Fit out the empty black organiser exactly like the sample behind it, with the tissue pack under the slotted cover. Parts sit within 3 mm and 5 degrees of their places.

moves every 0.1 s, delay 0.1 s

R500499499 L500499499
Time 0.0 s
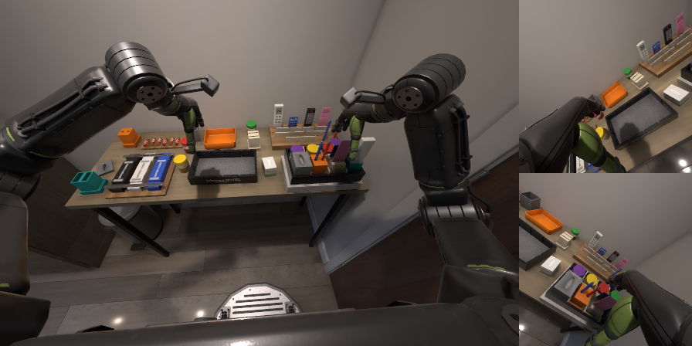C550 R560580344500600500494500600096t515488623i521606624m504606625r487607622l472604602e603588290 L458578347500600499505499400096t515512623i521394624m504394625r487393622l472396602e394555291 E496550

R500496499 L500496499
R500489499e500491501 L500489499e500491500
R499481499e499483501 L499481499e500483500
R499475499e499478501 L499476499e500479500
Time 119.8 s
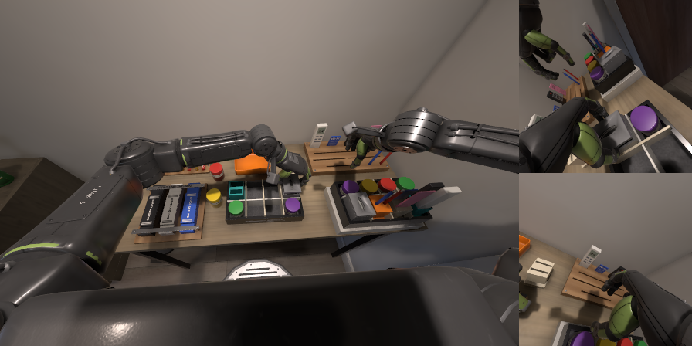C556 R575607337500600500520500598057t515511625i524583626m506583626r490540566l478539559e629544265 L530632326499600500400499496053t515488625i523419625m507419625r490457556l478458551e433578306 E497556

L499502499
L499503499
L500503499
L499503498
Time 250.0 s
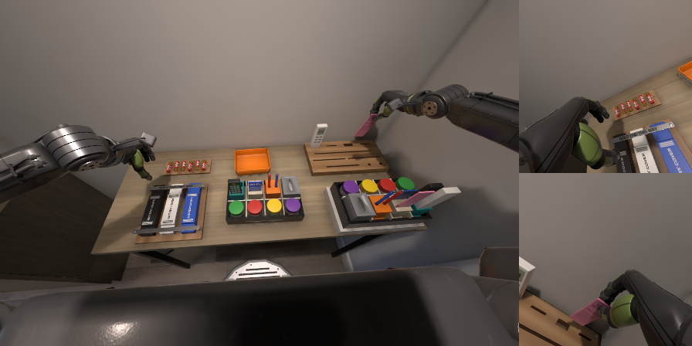C556 R608604383499596529494471596000t515539624i523553625m507553625r490541557l479540551e626548274 L418607327499600499530499405057t515490624i524417626m507417625r490459566l478461560e368557251 E497556

R453496476e501496497
R453496476499501500500r500502499l500501500
R453496476499501501500
R452497476498500501500
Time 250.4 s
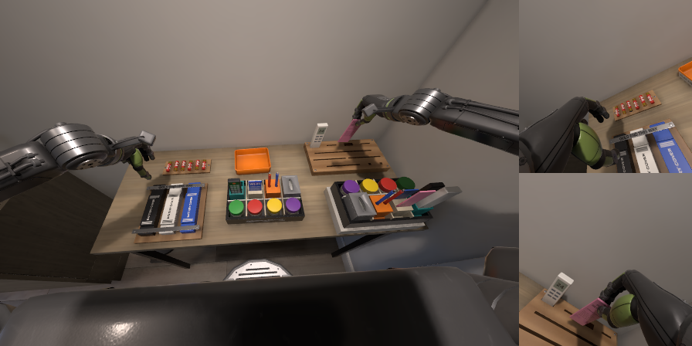C556 R587602373500596527495473596000t515539624i523553625m507553625r490543556l478542551e627546271 L418607327499600499530499405057t515490624i524417626m507417625r490459566l478461560e368557251 E497556

R453497477498500500500
R452497477498500500500
R452497476498500500500e488493520
R453497476
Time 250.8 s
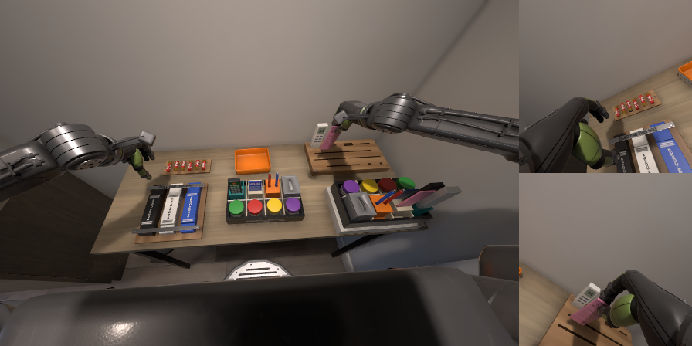C556 R568602364499597525495475597000t515539624i523553625m507553625r490543556l478542551e625546276 L418607327499600499530499405057t515490624i524417626m507417625r490459566l478461560e368557251 E497556

R454497476499500500500
R453498475498500500500
R452497476498500500500e473493532
R453497477498500500500e469492533
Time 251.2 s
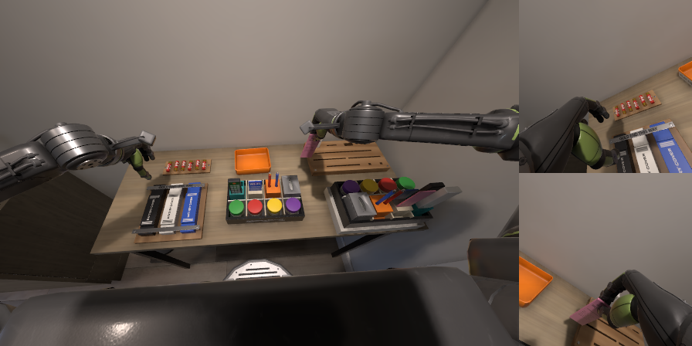C556 R545601352500597522495478597000t515539624i523553625m507553625r490543556l478542551e618544287 L418607327499600499530499405057t515490624i524417626m507417625r490459566l478461560e368557251 E497556

R454497476498500500500e466493532
R453497475498500500500e459496533
R453497476498500500500e456496531
R454497477498500500500t501514495i499494498e452496528
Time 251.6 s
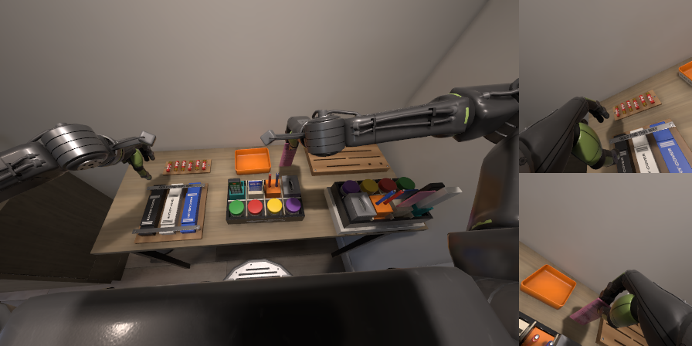C556 R523600342500598520495480598000t515539624i523553625m507553625r490543556l478542551e603541301 L418607327499600499530499405057t515490624i524417626m507417625r490459566l478461560e369557251 E497556

R454497476498500500500e449497525
R456498477e450499521
R459500479499500500500e450500516
R470504484
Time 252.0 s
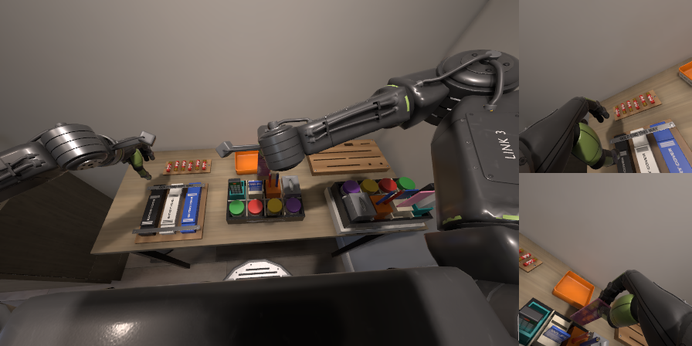C556 R505600333500598518496482598000t515539624i524553626m507553625r490543556l478542551e581540313 L418607327500600499530499405057t515490624i524417626m507417625r490459566l478461560e369557251 E497556

R486511491499500500500
R497513497
R501507499500500501500
hold
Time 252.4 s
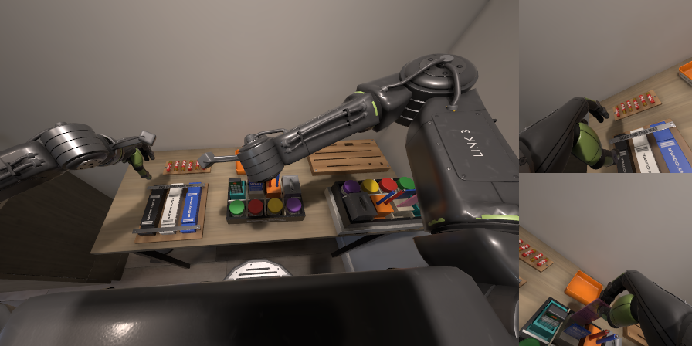C556 R497604329501599516496484599000t515539624i524553626m507553625r490543556l478542551e570542316 L419607327500600499530499405057t515490624i524417626m507417625r490459566l478461560e369557251 E497556

hold
hold
hold
hold
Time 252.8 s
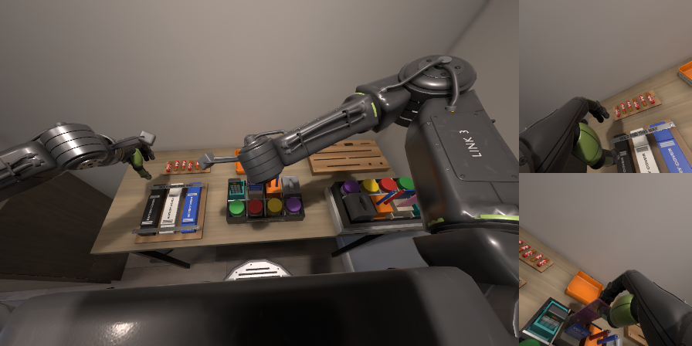C556 R497604329500599517496483599000t515539624i524553626m507553625r490543556l478542551e570542316 L418607327500600499530499405057t515490624i524417626m507417625r490459566l478461560e369557251 E497556

R503499499
hold
hold
hold
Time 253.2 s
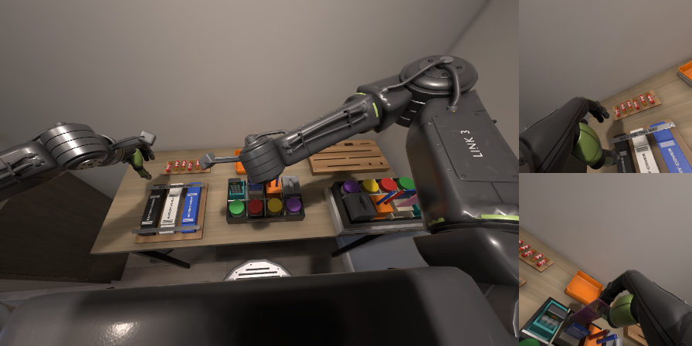C556 R497604329500599517496483599000t515539624i524553626m507553625r490543556l478542551e571542316 L418607327500600499530499405057t515490624i524417626m507417625r490459566l478461560e369557251 E497556

R501501499500500499500
R501502499500500498500
R502503499500500497500
R502502499
R501502499500500499500
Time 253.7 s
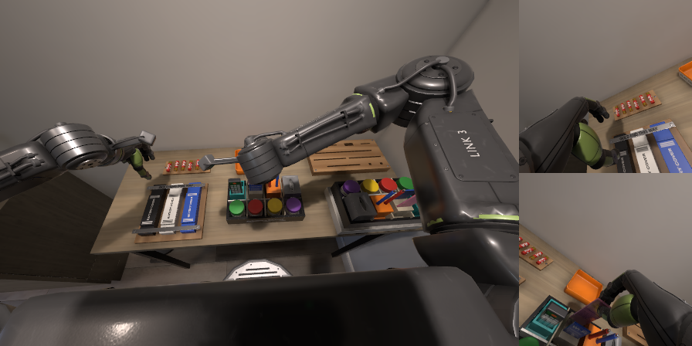C556 R497605329503599516495484599000t515539624i524553626m507553625r490543556l478542551e569543316 L419607327500600499530499405057t515490624i524417626m507417625r490459566l478461560e369557251 E497556

R501502499
R501503499
R501504499
R501503499
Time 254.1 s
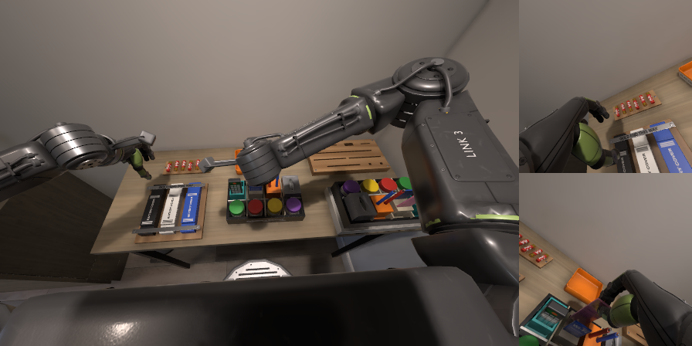C556 R497607329504599516495484599000t515539624i524553626m507553625r490543556l478542551e569544316 L419607327500600499530499405057t515490624i524417626m507417625r490459566l478461560e369557251 E497556

hold
hold
hold
R501504501499501500500
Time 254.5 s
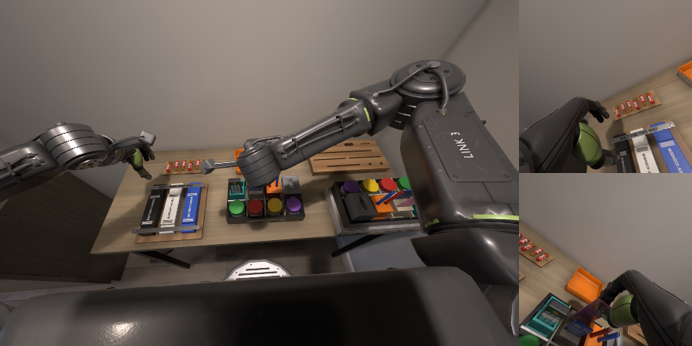C556 R497608329504599516495484599000t515539624i524553626m507553625r490543556l478542551e569544316 L419607327500600499530499405057t515490624i524417626m507417625r490459566l478461560e369557251 E497556

R501509502498501500500
R500513501
R501514500i499495498m499493496e497506501
R501509499
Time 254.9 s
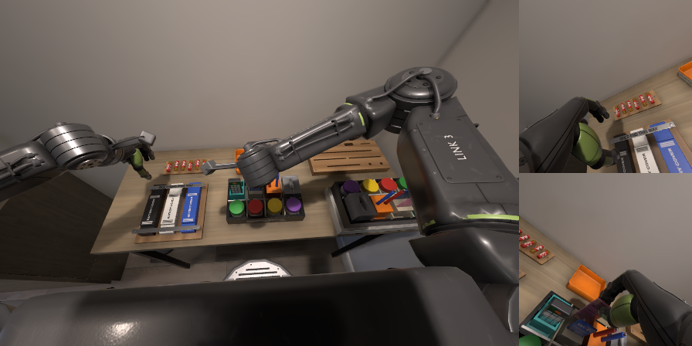C556 R497612330504599514496486599000t515539624i524553626m507553625r490543556l478542551e568547317 L419607327500600499530499405057t515490624i524417626m507417625r490459566l478461560e369557251 E497556

R501502499500500500500
hold
hold
Rt501511496i499496499m499495498
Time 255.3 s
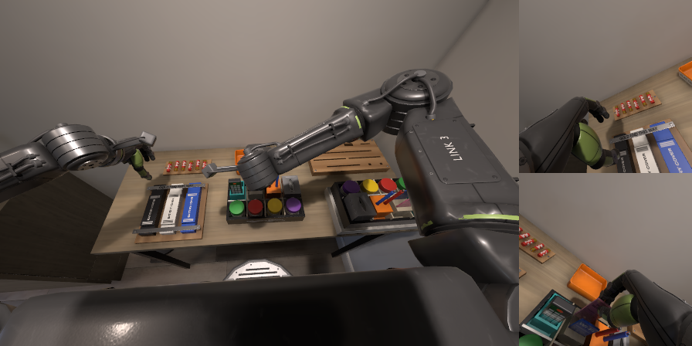C556 R497614330504599514496486599000t515539624i524553625m507553625r490543556l478542551e568548317 L419607327500600499530499405057t515490624i524417626m507417625r490459566l478461560e369557251 E497556

Rt500504499i500499500m500498499
Rt500499500i500501500m500501500
Rt500497500i500503500m500503500
Rt500495500i500506500m500505500
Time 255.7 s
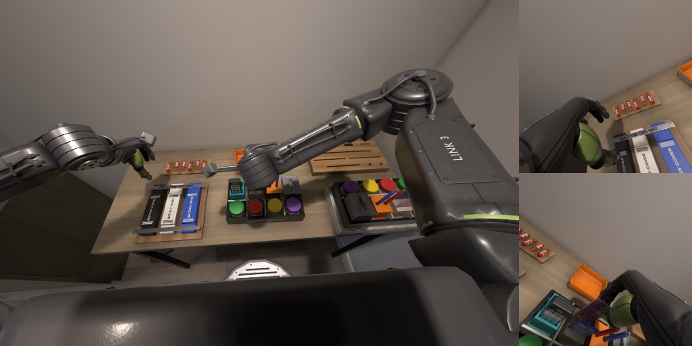C556 R497614330504599514496486599002t515537624i524554626m507554625r490543556l478542551e568548317 L419607327500600499530499405057t515490624i524417626m507417625r490459566l478461560e369557251 E497556

Rt500494500i500507500m500507500r500498504l501498503
Rt500497500m500505500r500499503l500499503
Ri500502500r500498507l501498505
Rr500499504l500499503
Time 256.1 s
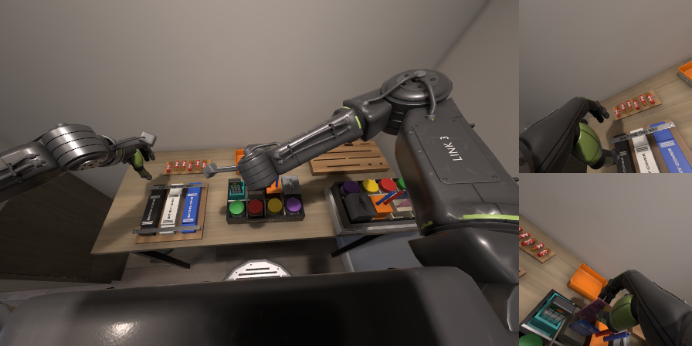C556 R497615330504599514496486599014t514532624i524561626m507561625r490542559l478541554e568548317 L419607327500600499530499405057t515490624i524417626m507417625r490459566l478461560e369557251 E497556

R501498501r500500504l500500502
R501496503r500500502l500500502
R501491502r500500502
R501485500r500500502
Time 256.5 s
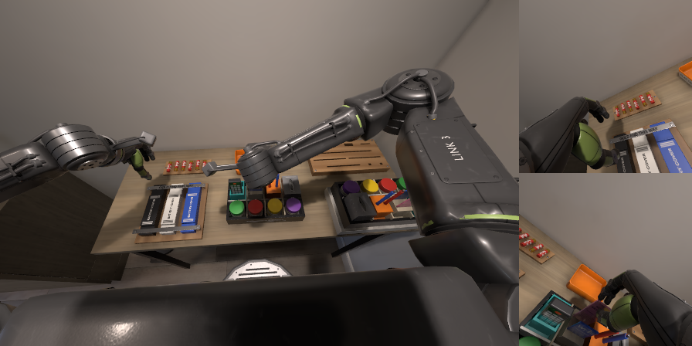C556 R497614331504599514496486599013t515533624i524561626m507561625r490541564l478540557e568548317 L419607327500600499530499405057t515490624i524417626m507417625r490459566l478461560e369557251 E497556

R501480499m499500500r500500502l501500502
R501479499r500499501
R501487499r500499501
Rl500499501
